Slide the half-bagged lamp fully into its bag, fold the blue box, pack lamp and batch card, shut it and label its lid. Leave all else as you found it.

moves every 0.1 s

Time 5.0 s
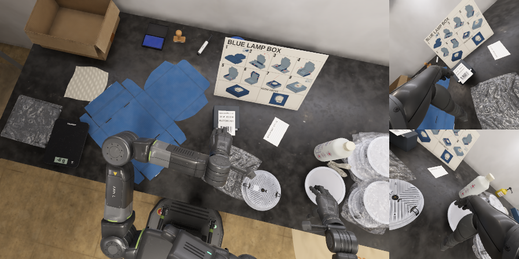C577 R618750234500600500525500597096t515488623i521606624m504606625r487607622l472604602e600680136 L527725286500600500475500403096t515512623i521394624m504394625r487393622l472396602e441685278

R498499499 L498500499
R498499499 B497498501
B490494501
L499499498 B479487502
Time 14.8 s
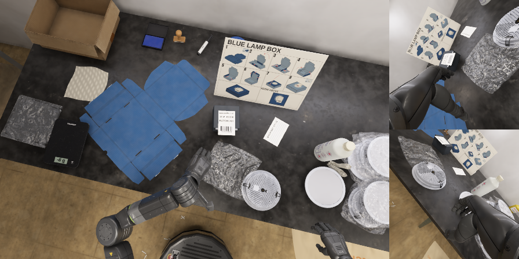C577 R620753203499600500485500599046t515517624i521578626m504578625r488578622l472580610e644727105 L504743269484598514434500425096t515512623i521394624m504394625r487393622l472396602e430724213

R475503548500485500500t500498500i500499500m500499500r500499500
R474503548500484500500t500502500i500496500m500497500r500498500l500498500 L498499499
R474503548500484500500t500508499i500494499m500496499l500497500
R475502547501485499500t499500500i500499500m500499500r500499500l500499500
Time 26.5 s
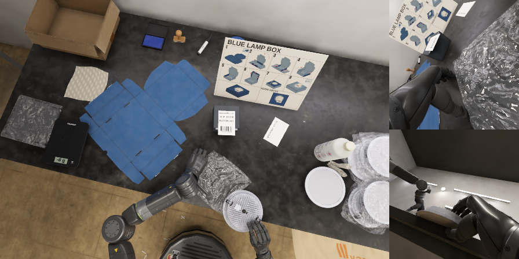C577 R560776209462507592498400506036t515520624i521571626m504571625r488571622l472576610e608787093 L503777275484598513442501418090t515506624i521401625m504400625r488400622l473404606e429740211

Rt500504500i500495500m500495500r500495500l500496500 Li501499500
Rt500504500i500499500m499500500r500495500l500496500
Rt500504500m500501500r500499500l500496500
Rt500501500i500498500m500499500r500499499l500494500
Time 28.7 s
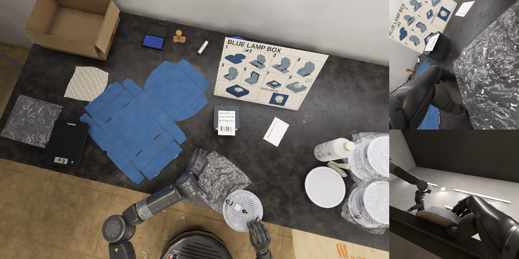C577 R560776209462507592498400506028t515525624i521568626m504568626r488568622l473564610e608787093 L504777275483598512442500419084t514501625i521401626m504403625r488400622l473403606e430740211

L499503499
Lt501500500
Lt501501500i500499500m500499500
hold
Lt501502500i500499500
hold
Lt501500500
Lt501498500i501500500
hold
Lt501499500
Lt501500500
Lt501501500
Lt501502500i500499500
hold
Lm500499500
Lt501500500
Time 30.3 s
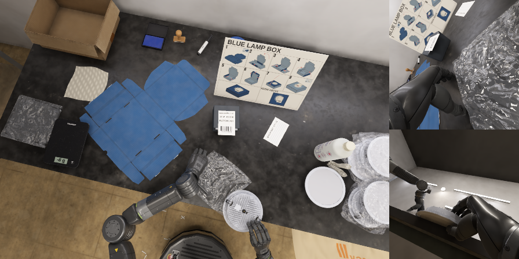C577 R560776209462507592498400506028t515525624i521568626m504568626r488568622l473564610e608787093 L504777275483598512442500419087t514503625i520400626m504401625r488400622l472403606e429740211

Lt501497500i500501500m500501500
Lt501495501i500502501
hold
Lt501496501
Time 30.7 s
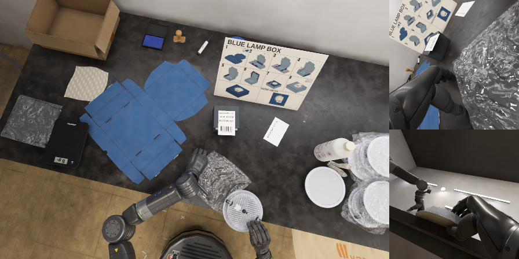C577 R560776209462507592498400506028t515525624i521568626m504568626r488568622l473564610e608787093 L504777275483598512442500419085t514502625i520400626m504402625r488400622l472403606e429740211

Lt501498500i501501500
Lt501499500i501501500
Rt503528490r500495499 Lt501500500i501500500m500499500
Lt501501500
hold
Lt501502500i500499500
hold
R500499500501500501500 L499501499
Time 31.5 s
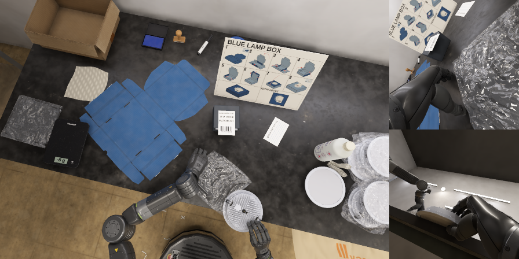C577 R560776209462507592497400506028t515525624i521568626m504568626r488568622l473564610e608787094 L504777275483598512442500419087t514502625i520399626m504402625r488400622l472402606e429740211

R501499501502500502500 L499499499t501500500i500501500
R501499501503500503500 Lt501495501i500503501m500501500
R501498501503500503500 Lt500493501
R501498500503500504500r500494498l500498499 Lt500495501
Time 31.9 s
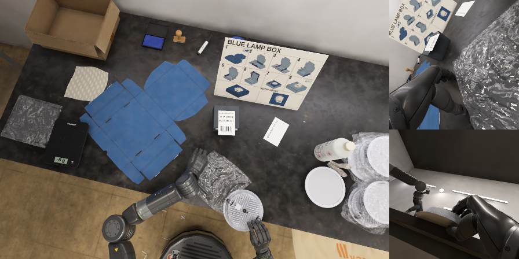C577 R560776210462503592500400503028t515525624i521567626m504568626r488568622l473564610e607788095 L503777275483598512442500419084t515500626i520400626m504402625r488400622l472402606e429739211

R501497501504500504500 Lt500498500
R501498501504500504500
R500498501503500503500 Lt500499500
R500498500502500502500 L502499497500501500500
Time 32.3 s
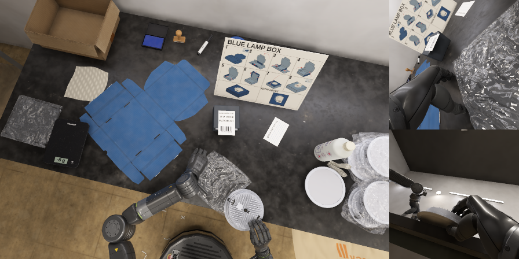C577 R561775210462497592505400499028t515525624i521567626m504568626r487568622l473563609e605789096 L503777275483598512442500419082t515499626i520401626m504402625r488400622l472402606e429739211

L504499495500503500500t501500500i501500500
L505500493500504500500t500501500
L505500493500504500500t500500499m500501500r500505500l500503501
L505500493500504500500
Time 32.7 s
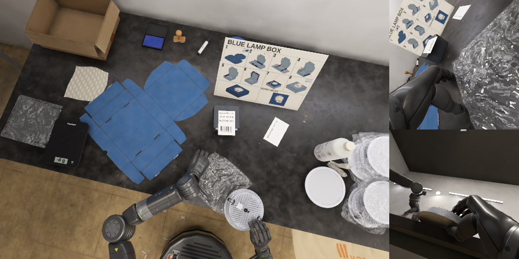C577 R561775210462496592505400498028t515525624i521567626m504568626r487568622l473563609e605789096 L505777273484598513439500421082t515499626i520402627m504403625r488401622l472403606e429740211

L506499493500504500500
L506499494500504500500t500501500r500502500
L506499494500504500500t500508500i501499499m500497500r500496500l499494497
R500499499 L506500494500503500500i501498498
